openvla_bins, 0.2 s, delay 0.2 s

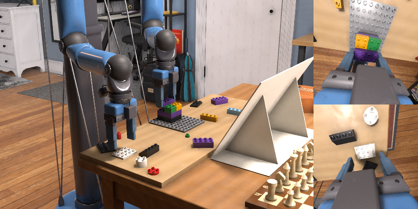R -105 106 1281, 1 95 31, -60 26 -76, 76. L 33 -12 1550, 1 95 31, -62 25 -74, 63. Base. Camera 561, -1 -95 -31

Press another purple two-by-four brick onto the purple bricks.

128 128 128 128 128 128 205 128 131 128 128 128 128 143 128 128 128
